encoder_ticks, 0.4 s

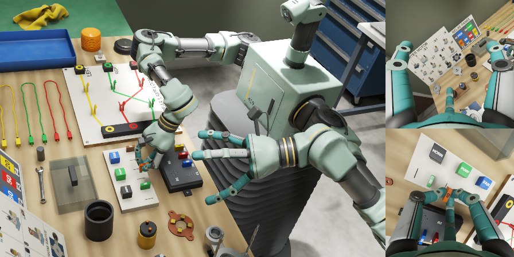R joints 96 9 -90 102 -142 113 -28, 506 31 74, 36 -3 -93, -9 -100 0, 1, tips 0 -15 145, 4 3 146, -5 3 145. L joints 99 78 -58 119 -109 68 -84, 511 319 368, 84 -42 -35, -43 -90 6, 142, tips 0 82 147, 71 -41 147, -71 -41 147. Torso joints 284. Base. Camera 886 800 971, -43 -63 -65, -88 44 16
3141,2149,1020,3214,432,3329,1725,1,0,-15,145,4,3,146,-5,3,145,3170,2933,1385,3398,807,2817,1096,142,0,82,147,71,-41,147,-71,-41,147,284,0,0,2048

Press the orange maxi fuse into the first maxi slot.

3183,2084,1052,3344,448,3425,1859,51,0,21,118,-35,-21,97,33,-19,99,3169,2933,1385,3398,807,2816,1096,142,0,82,147,71,-41,147,-71,-41,147,284,0,0,2048
